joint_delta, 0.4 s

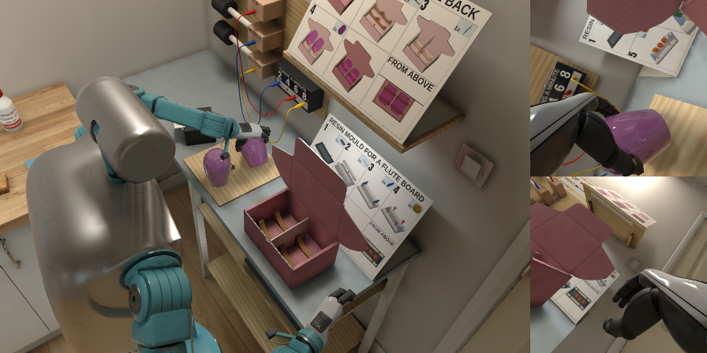R joints -19 48 3 121 11 0 33, 466 -299 135, 72 27 -64, 61 22 77, 32, tips 15 23 124, 21 70 125, 4 70 125. L joints 44 61 -54 119 16 -70 47, 519 334 106, 20 32 -92, -98 11 -18, 82, tips 16 2 125, 21 -94 125, 4 -96 125. Torso joints 308. Base. Camera 43 -693 1204, 31 59 -74, 90 -44 2

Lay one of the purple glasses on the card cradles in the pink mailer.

R500500500500500500500501t500500500i500500500m500500500 L458528560488563558618485t500483501i499513501m500505500 B500500500
